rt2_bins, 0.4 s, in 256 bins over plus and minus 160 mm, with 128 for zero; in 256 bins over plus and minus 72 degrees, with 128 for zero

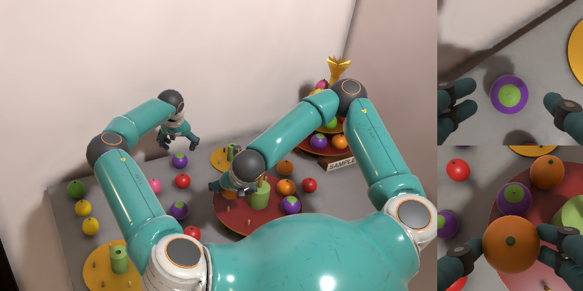R 425 17 149, 56 -6 -83, -12 -99 0, 46, tips 0 -32 146, 12 31 147, -12 31 147. L 712 95 90, 35 -18 -92, -45 -89 1, 62, tips 0 40 146, 12 -39 147, -12 -39 147. Base. Camera -392 331 967, 75 -25 -61, -27 -96 6

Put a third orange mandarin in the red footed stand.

0 128 128 122 128 128 128 193 128 129 128 128 128 128 128 128 128 128 128 128 128 128 128 129 128 128 128 128 128 128 128 128 128 128 128 128
